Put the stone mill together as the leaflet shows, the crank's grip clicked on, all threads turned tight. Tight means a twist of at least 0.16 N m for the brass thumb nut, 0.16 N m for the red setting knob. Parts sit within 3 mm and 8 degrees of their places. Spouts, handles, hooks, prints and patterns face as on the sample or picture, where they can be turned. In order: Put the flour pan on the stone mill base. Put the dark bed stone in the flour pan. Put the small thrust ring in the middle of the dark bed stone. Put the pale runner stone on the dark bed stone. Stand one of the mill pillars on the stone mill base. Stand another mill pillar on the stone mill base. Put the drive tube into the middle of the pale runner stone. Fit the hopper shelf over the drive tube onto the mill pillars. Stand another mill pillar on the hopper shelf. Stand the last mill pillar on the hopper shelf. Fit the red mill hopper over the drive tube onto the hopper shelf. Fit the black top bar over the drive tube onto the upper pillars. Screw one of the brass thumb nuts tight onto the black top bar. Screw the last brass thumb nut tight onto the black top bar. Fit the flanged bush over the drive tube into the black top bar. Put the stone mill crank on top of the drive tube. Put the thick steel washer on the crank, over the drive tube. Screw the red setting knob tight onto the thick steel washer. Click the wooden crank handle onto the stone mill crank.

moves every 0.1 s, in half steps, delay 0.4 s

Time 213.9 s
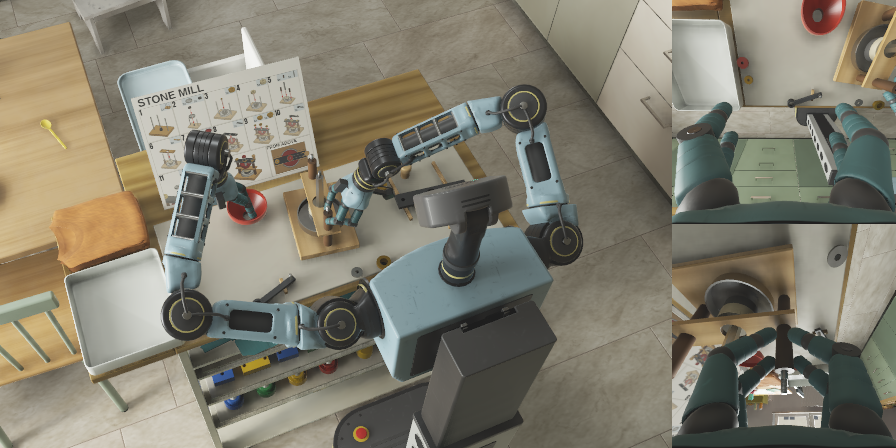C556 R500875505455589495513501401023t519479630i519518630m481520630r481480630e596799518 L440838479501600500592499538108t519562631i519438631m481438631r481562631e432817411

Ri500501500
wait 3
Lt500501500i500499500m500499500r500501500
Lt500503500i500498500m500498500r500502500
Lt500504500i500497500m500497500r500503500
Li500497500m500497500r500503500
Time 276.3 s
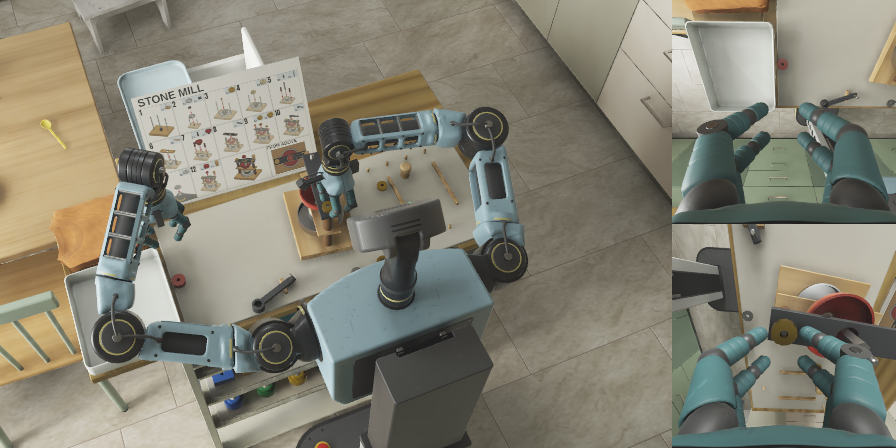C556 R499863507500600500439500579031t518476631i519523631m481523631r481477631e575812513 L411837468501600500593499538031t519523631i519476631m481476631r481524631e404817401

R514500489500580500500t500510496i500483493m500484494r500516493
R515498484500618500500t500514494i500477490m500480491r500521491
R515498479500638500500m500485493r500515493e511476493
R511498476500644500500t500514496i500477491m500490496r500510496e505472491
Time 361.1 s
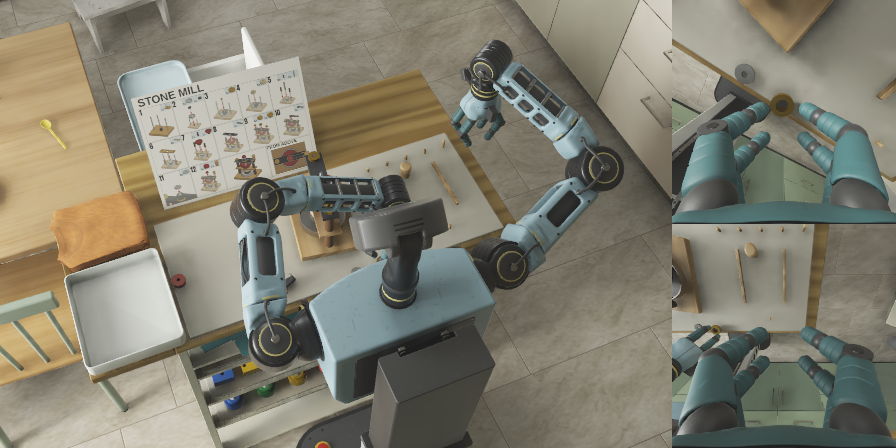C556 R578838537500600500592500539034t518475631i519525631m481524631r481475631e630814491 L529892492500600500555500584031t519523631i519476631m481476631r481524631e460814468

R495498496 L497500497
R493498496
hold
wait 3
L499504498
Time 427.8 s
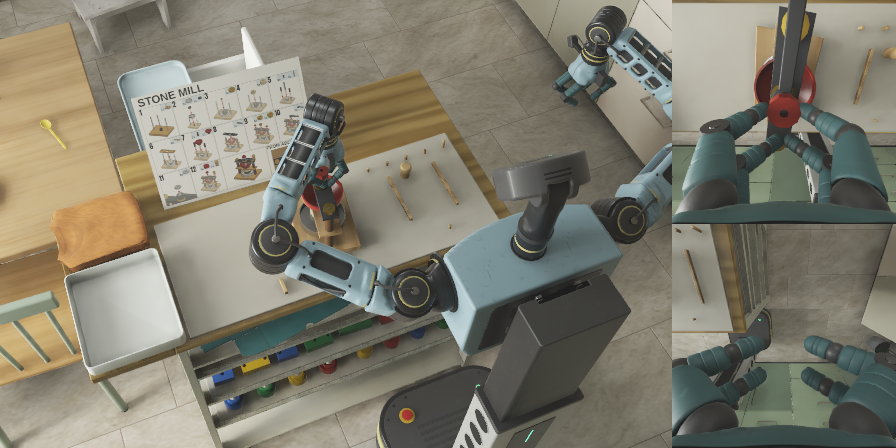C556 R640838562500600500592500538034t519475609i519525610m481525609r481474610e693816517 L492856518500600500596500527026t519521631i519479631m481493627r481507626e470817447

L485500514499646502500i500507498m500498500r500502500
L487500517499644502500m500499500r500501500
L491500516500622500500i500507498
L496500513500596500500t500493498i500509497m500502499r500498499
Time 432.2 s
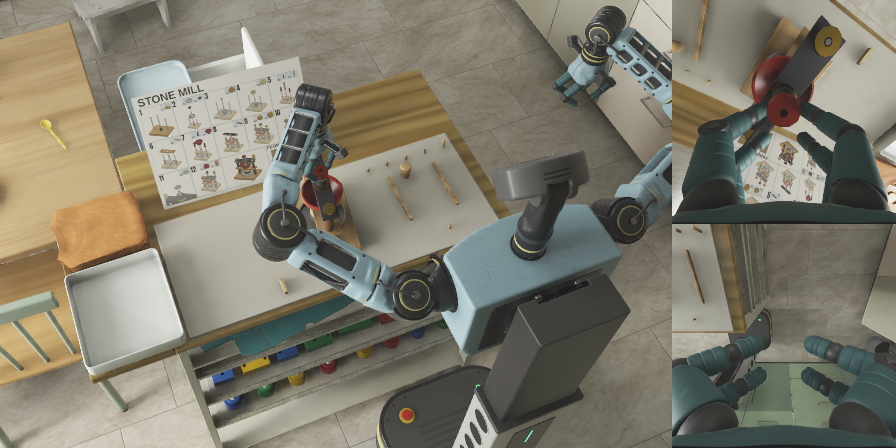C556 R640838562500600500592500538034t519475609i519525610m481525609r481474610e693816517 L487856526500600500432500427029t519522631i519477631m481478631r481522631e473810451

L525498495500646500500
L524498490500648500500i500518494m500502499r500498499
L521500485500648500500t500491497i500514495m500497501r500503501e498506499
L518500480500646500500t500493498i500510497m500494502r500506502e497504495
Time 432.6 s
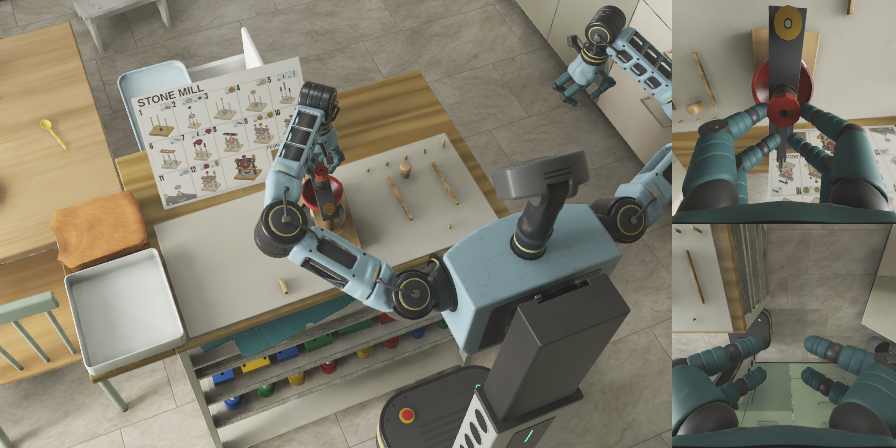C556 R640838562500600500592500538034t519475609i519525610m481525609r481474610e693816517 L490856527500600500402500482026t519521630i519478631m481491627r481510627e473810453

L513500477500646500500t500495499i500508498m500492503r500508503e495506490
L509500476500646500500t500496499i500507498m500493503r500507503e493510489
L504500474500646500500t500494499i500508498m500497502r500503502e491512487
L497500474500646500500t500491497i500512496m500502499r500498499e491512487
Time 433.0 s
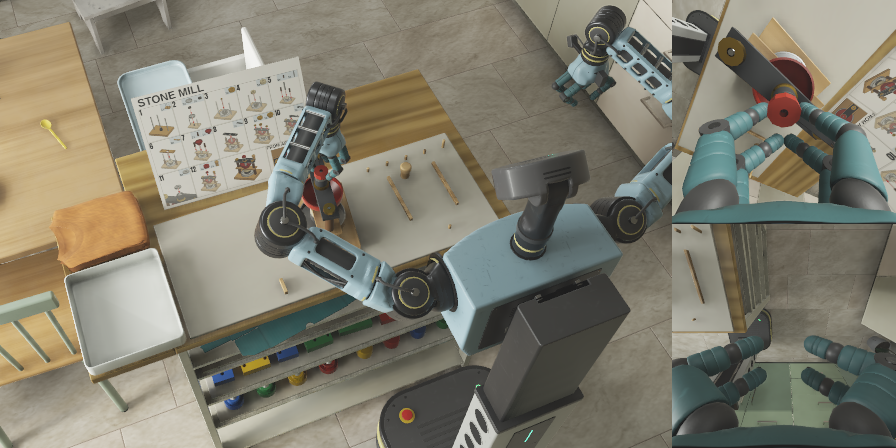C556 R640838562500600500592500538034t519475609i519525610m481525609r481474610e693816517 L494856526499600500430500572027t519521631i519478631m481491627r481509627e473812453

L493500475500646500500i500513496m500505498r500495498e492512485
L489500476498648499500m500504498r500496498
L484500478498648499500
L480500482500646500500i500512496
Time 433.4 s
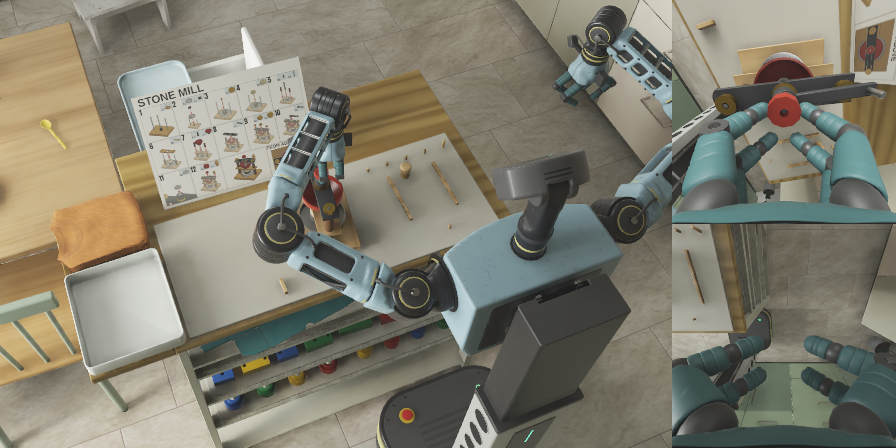C556 R640838562500600500592500538034t519475609i519525610m481525609r481474610e693816517 L496856522499600500499500600027t519522631i519478631m481485629r481515629e472814451

L479500487500646500500t499492498i500512497m500499501r500501501
L476498491500646500500e496506493
L476500497500646500500e498506499
L477500501500646500500t500492498e499504502
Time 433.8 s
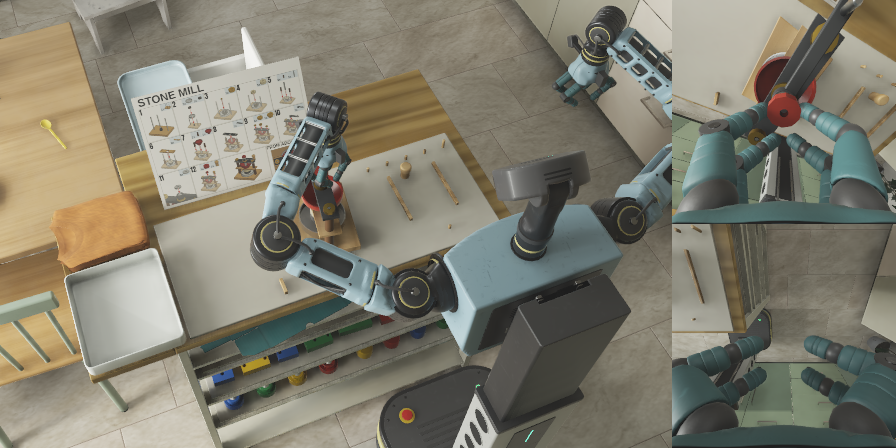C556 R640838562500600500592500538034t519475609i519525610m481525609r481474610e693816518 L494856519500600500583500556027t519521631i519478631m481489627r481511627e470817447

L477500506500648500500t500493498i500510497m500499500r500501500e500506506
L480500511500648500500t500494499i500509498m500498501r500502501e503502511
L485500516500648500500i500508498m500497501r500503501
L488500517500642500500t500495499i500507498r500503501
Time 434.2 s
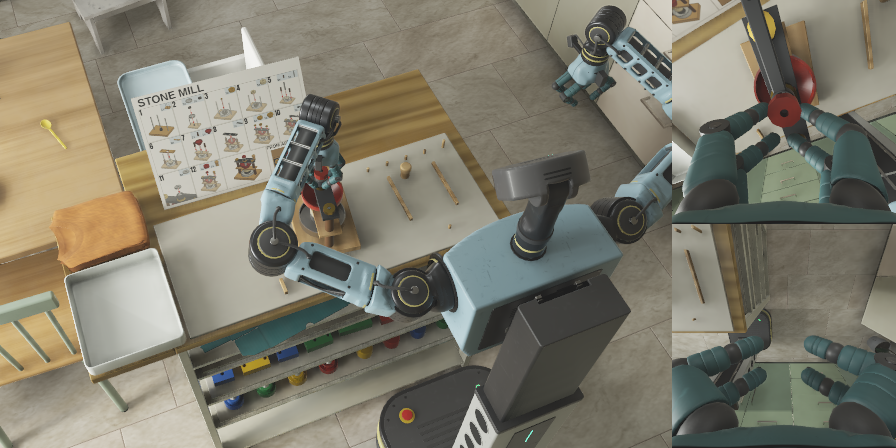C556 R640838562500600500592500538034t519475609i519525610m481525609r481474610e693816517 L490856518500600500596500473027t518522631i519479631m481488628r481512628e469818446

L493500517502622501500m500497501r500503501
L497500511502596501500t500496499i500505499m500497501r500503501
L498500506500558500500r500503501
L499500502499528502500t500495499i500506498m500499500r500501500
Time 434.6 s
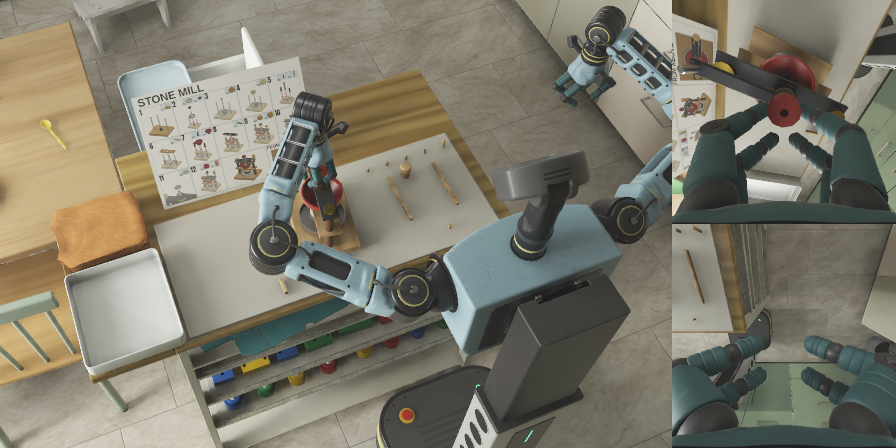C556 R640838562500600500592500538034t519475609i519525610m481525609r481474610e693816518 L487856521500600500541500409027t518522631i519478631m481486629r481514629e470819448

Li500508497m500501499r500499499
Lt500494498i500509497m500502499r500497499
Lt500493498i500511497m500504499r500496499
L501500498500496500500t500494498i500509497
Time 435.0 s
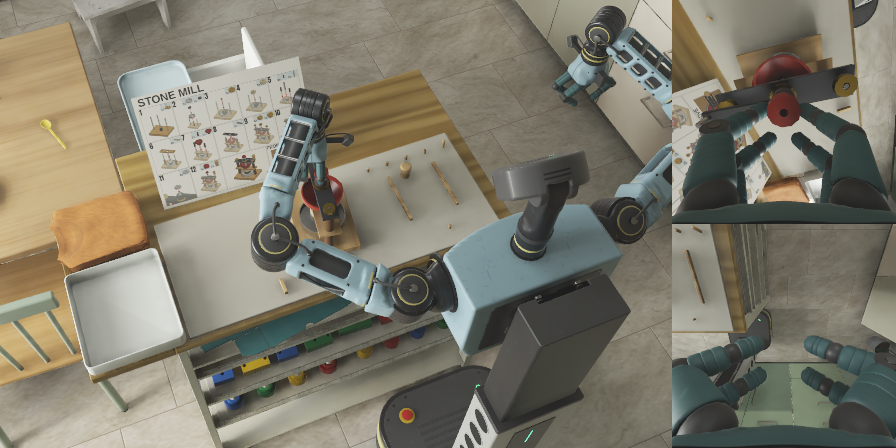C556 R640838562500600500592500538034t519475609i519525610m481525609r481474610e693816518 L486856522500600500500500400028t519522631i519478631m481484630r481517630e470819450

L500498494500476500500t500498500i500503499m500501500r500500499
L501498490500448500500t500501500i500499500m500497500r500504500
L503498484502412501500t500504500i500496500m500494501r500506501
L508500480502382501500t500505500i500495500m500492501r500508501e496492484
L511500478502364501500t500505500i500494500m500490501r500509501
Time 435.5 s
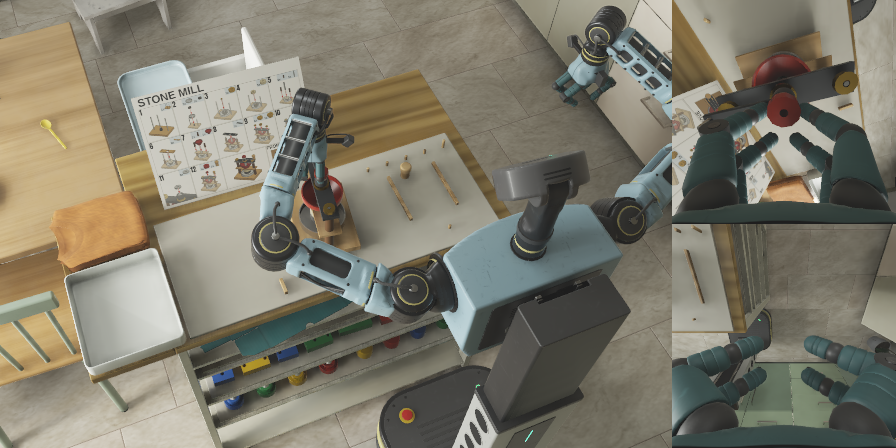C556 R640838562500600500592500538034t519475609i519525610m481525609r481474610e693816517 L486856522499600500499500400027t519521631i519478631m481487629r481513629e470819450

L517500480501358498500i500498500m500492501r500508501
L520498483501356498500t500501500m500494501r500506501
L521500487501354498500m500496501
L523500492500354500500r500502501e503490503
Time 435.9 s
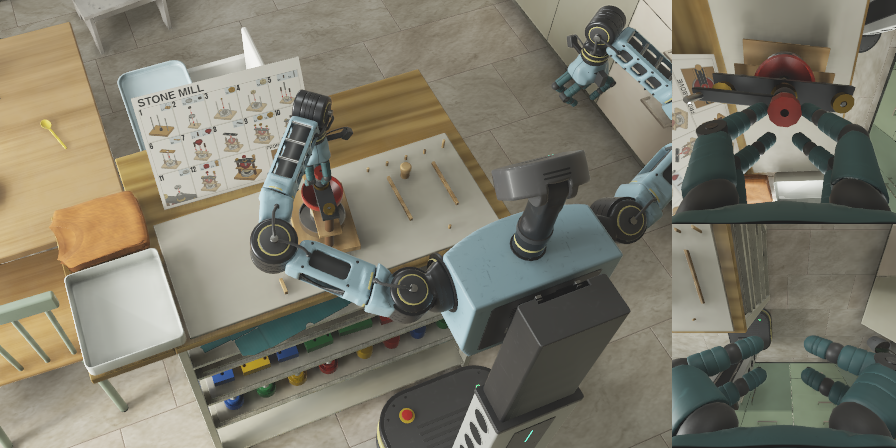C556 R640838562500600500592500538034t519475609i519525610m481525609r481474610e693816517 L487856520499600500550501414035t519526631i519474631m481481630r481520629e469819447

L523500499500354500500e505486506
L524498503500356500500
L521498506500356500500
L517498512500356500500
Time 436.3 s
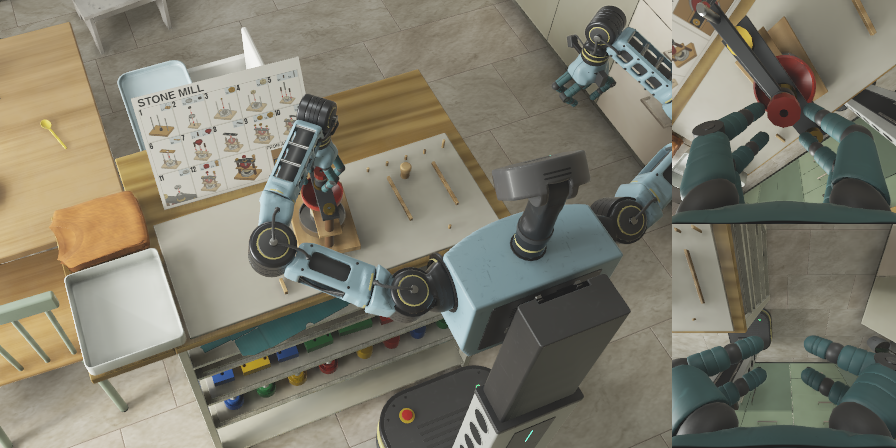C556 R640838562500600500592500538034t519475609i519525610m481525609r481474610e693816517 L490856518500600500598500482039t519528631i519473631m481474631r481526630e469818446

L514500515500354500500
L511500518502354501500e511486520
L507500519502354501500e511482518
L502498520502356501500
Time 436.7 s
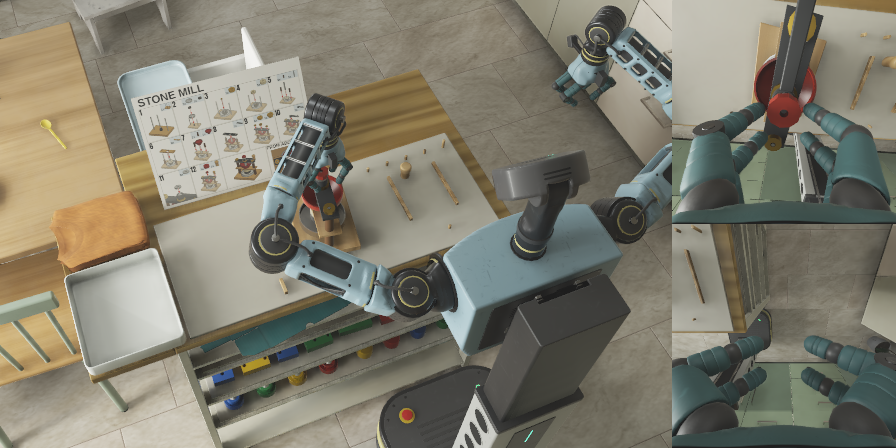C556 R640838562500600500592500538034t519475609i519525610m481525609r481474610e693816517 L494856519500600500578501563039t519528631i519473631m481473631r481527631e470816448

L496498520500356500500
L490498520500356500500
L487500517500354500500
L483500514502354501500
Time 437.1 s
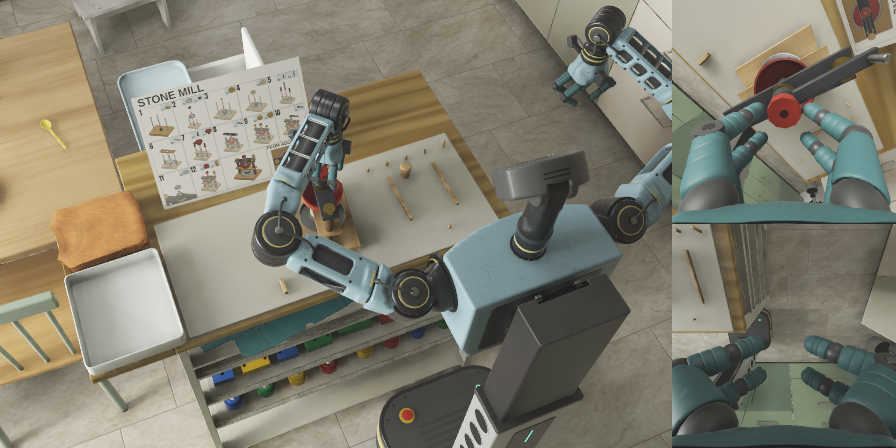C556 R640838562500600500592500538034t519475609i519525610m481525609r481474610e693816517 L496857522499600500503500600039t519528631i519473631m481473631r481527631e472814451

L481500509502354501500e505488504
L478498504502356501500e504486499
L477498499500360500500t500495500i500505500m500505500r500495500
L482498497500380500500
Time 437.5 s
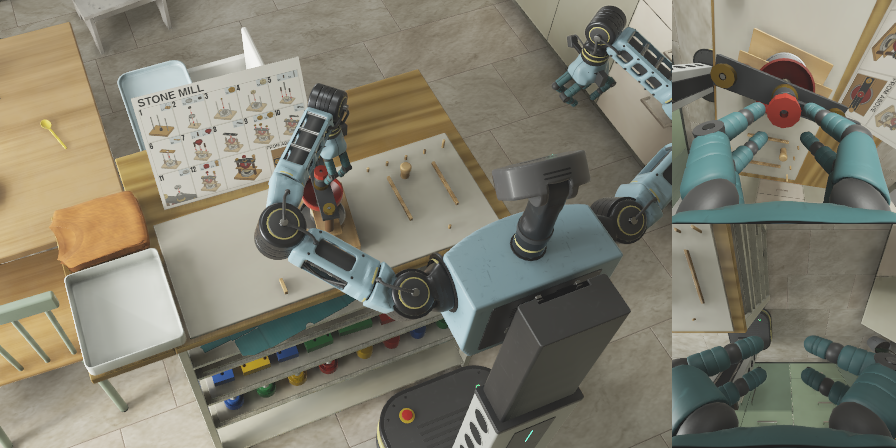C556 R640838562500600500592500538034t519475609i519525610m481525609r481474610e693816517 L494856526500600499426500567039t519528631i519473631m481473631r481527631e473813453

L485498495500410500500t500495500i500505500r500495500
L495500496500466500500t500499500i500501500m500501500r500499500
L502500499500522500500t500495498i500507498m500507498r500493498
L513500500500576500500t500491497i500514496m500513496r500487496
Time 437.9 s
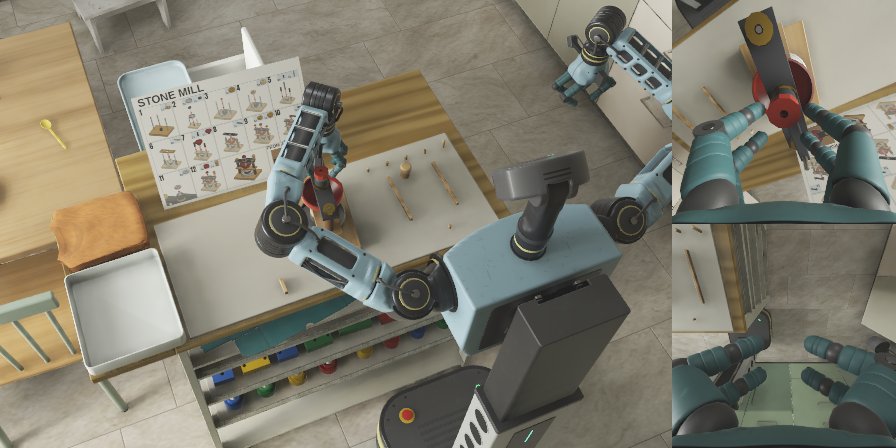C556 R640838562500600500592500538034t519475609i519525610m481525609r481474610e693816517 L491856527500600500401500489034t519525631i519475631m481475631r481525631e473811453

L519500499500612500500t500488496i500519493m500517494r500483494
L523500494500630500500i500518494e501504504
L522498490500638500500t500488497i500519494m500509497r500491497e499502502
L521498487500638500500m500504499r500496499e498504499
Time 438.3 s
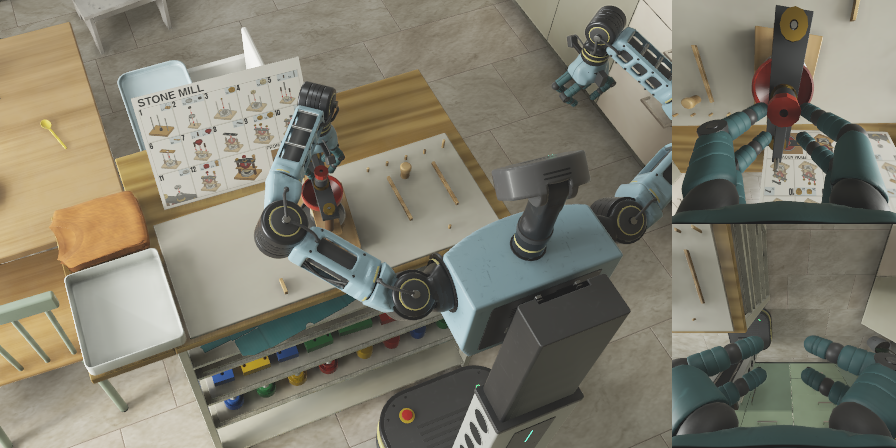C556 R640838562500600500592500538034t519475609i519525610m481525609r481474610e693816517 L489856527500600500405500468030t519523631i519477631m481478631r481522631e473811453

L518498482500640500500i500518494r500498500e495508494
L515500479500640500500t500490497i500515495m500500501r500500501e494510492
L509500476500640500500t500493498i500511497m500496502r500504502e493510489
L505500476500638500500t500495499i500509498m500494502r500506502
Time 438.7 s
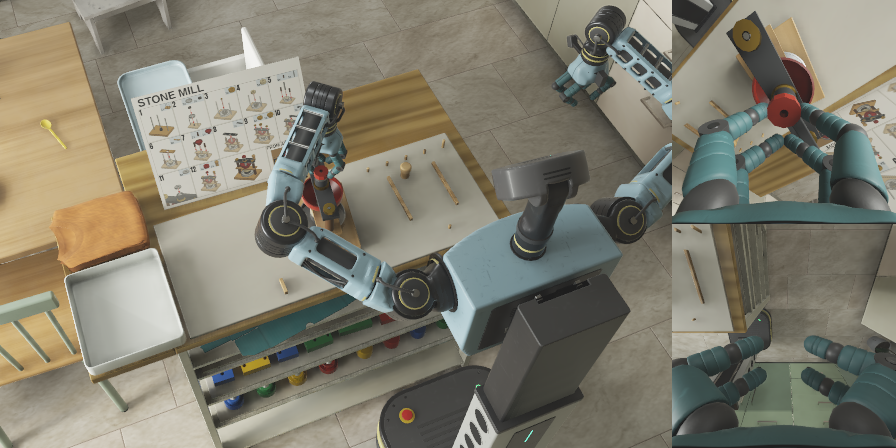C556 R640838562500600500592500538034t519475609i519525610m481525609r481474610e693816517 L493856527499600500411500547026t519521630i519479631m481493626r481507626e473812453

L501500475500638500500t500496499i500507498m500493502r500507502
L497500476500638500500t500497500i500505499m500493502r500507502
L492500477498640499500
L487500479498640499500t500494499i500509498m500501500r500499500e493512488
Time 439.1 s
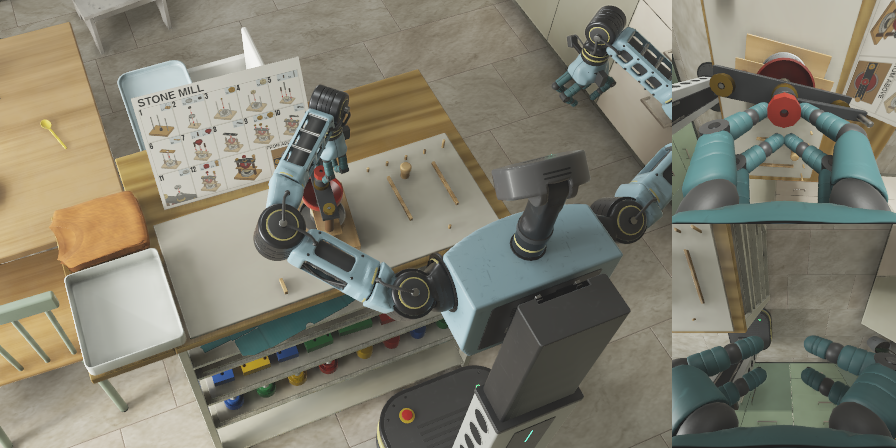C556 R640838562500600500592500538034t519475609i519525610m481525609r481474610e693816517 L496856524499600500475500597027t519521631i519479631m481492627r481509628e472814451

L485500481498640499500t500493498i500511497m500503499r500497499e494508486
L481500486500638500500t500493498m500504499r500496499e494508486
L479500487500636500500t500494499i500509498m500501500r500499500e495506488
L481500492500616500500t500496499i500507498m500498501r500502501
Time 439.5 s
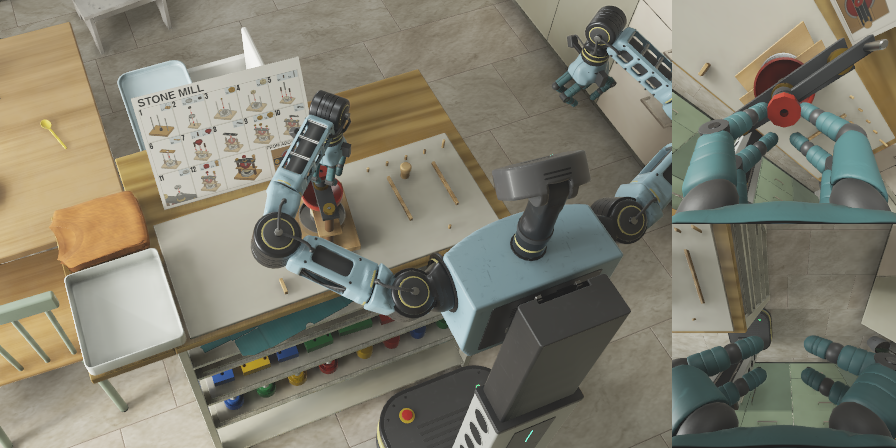C556 R640838562500600500592500538034t519475609i519525610m481525609r481474610e693816517 L495856520499600500554500584028t519522631i519478631m481485629r481515630e470816448

L485500495500590500500i500506498m500496501r500504501
L490500497500554500500t499496499i500505499m500496501r500504501
L497500497500526500500t499497499i500504499m500496501r500504501
L499500498
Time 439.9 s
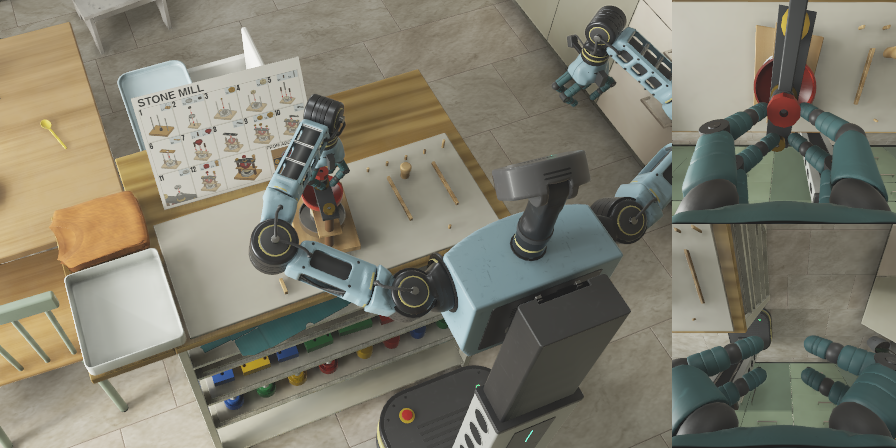C556 R640838562500600500592500538034t519475609i519525610m481525609r481474610e693816517 L492856518500600500598500518027t519521631i519478631m481488629r481513629e469817446

Lt500496499i501506499m500500501r500501500
Lt500494499i501510498m500504499r500496499
L499500498500502500500t500490497i501515495m500510496r500490496
L499500498500516500500t500484495i500523491m500517493r500482493
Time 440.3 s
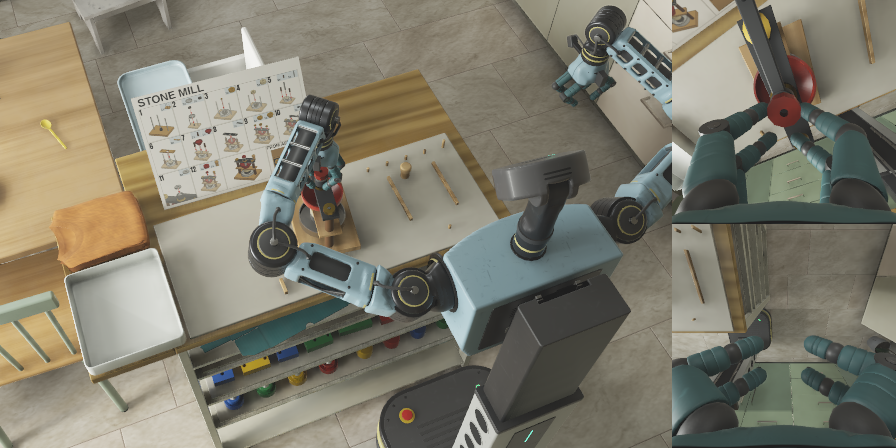C556 R640838562500600500592500538034t519475609i519525610m481525609r481474610e693816517 L490857518500600500599500486028t519522631i519478631m481484630r481517630e469818446

L494500498500536500500t500481492i500529487m500520490r500480490
L491498502500562500500
L489498503500580500500t500481493i500530487m500512494r500488494
L489498503500578500500
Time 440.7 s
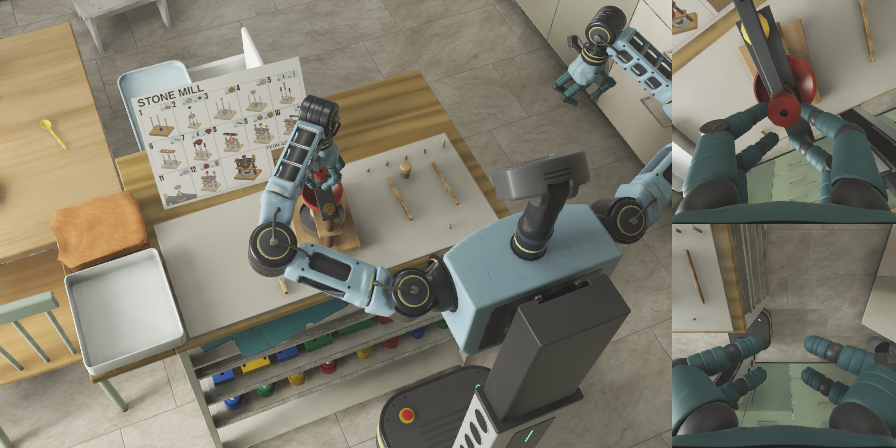C556 R640838562500600500592500538034t519475609i519525610m481525609r481474610e693816517 L490857518500600500599500484026t519521631i519479631m481491627r481509627e469818446

L491498503500564500500
L495498503500540500500
L498498499
Li501528487m500511494r500489494
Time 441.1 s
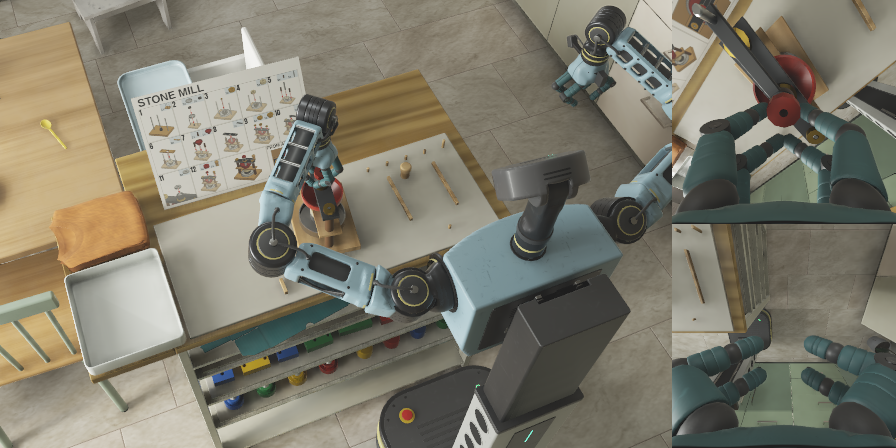C556 R640838562500600500592500538034t519475609i519525610m481525609r481474610e693816517 L489857518500600500584500446025t519520631i519479631m481494626r481506626e469819446

Li501527488r500490495
Lt499482493i501527488m500510495
hold
hold
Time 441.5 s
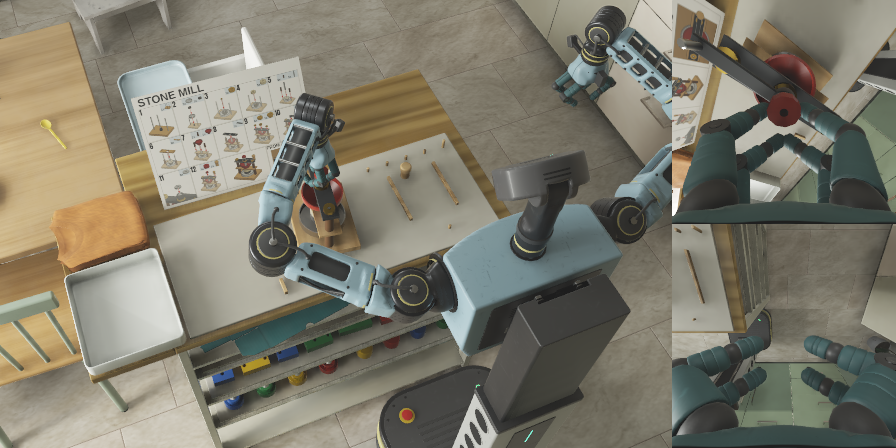C556 R640838562500600500592500538034t519475609i519525610m481525609r481474610e693816517 L488857519500600500574500433025t519520631i519479631m481494626r481506626e469819447

Lt499483494i501527489r500491495
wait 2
L500498500500512500500i501526489
L498498499500524500500i501526489
L498498501500532500500i501526489m500509496r500491496
L498498501500532500500i501526489
L499498502500524500500i501526489
L500498500i502526489
Lt499484495i502525490m500508496r500492496
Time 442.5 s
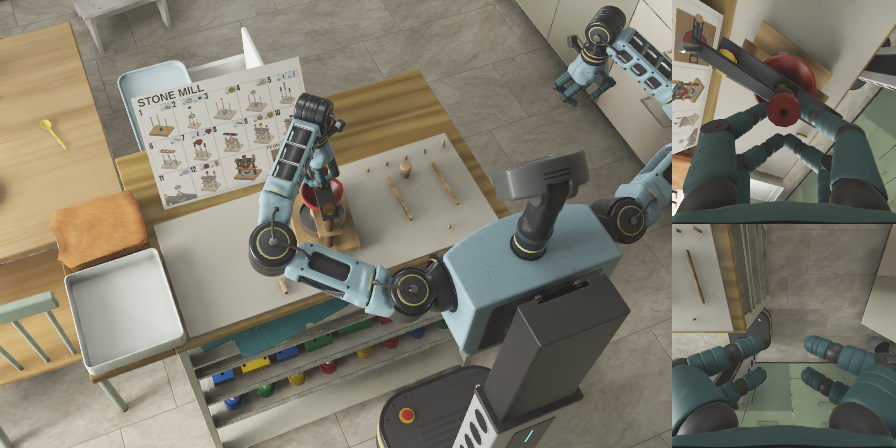C556 R640838562500600500592500538034t519475609i519525610m481525609r481474610e693816517 L488857519500600500569500428025t519520631i519479631m481494626r481506626e469819447

Li502524490r500493496
Lt499485495i502524491m500507497
Lt499488497i501518494m500505498r500495498
Lt500496499i500506498m500502499r500498499
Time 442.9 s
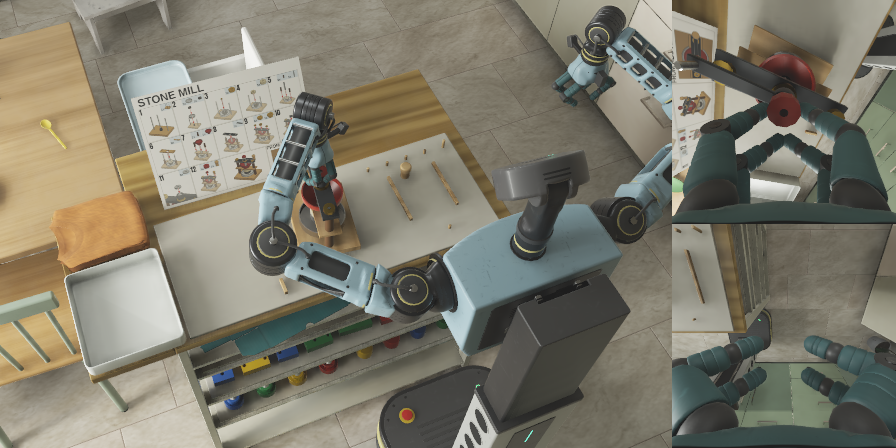C556 R640838562500600500592500538034t519475609i519525610m481525609r481474610e693816517 L487857520499600499560500420025t519520631i519479631m481494627r481506627e469819448

Lt500501500i500499500m500499500r500501500
Lt500503500i500497500m500497500r500503500
Lt500505500i500495500m500495500r500505500
Lt499511500i500489500m500482503r500517503
Lt499508499i500492499m500481503r500518503
Lt499503500i500497500m500484503r500516503
Lt500499500m500490502r500510502
Lm500495501r500506501
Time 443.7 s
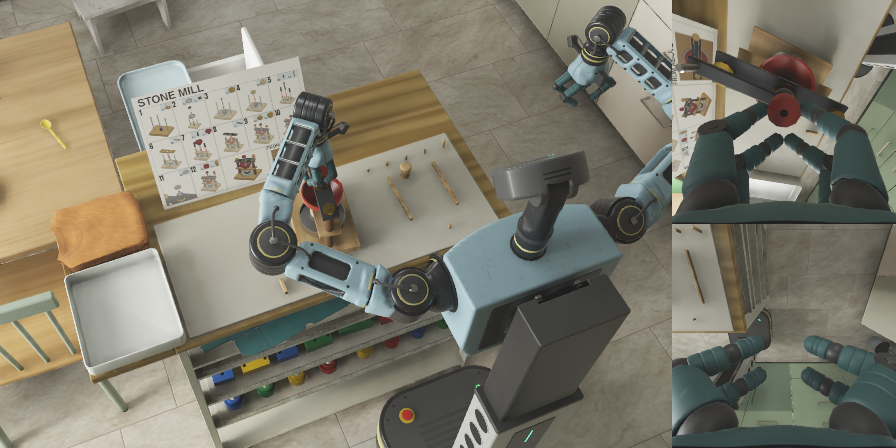C556 R640838562500600500592500538034t519475609i519525610m481525609r481474610e693816517 L487856520500600500559500419034t519525631i519475631m481490627r481510627e469819448

hold
Lm500498500
hold
hold
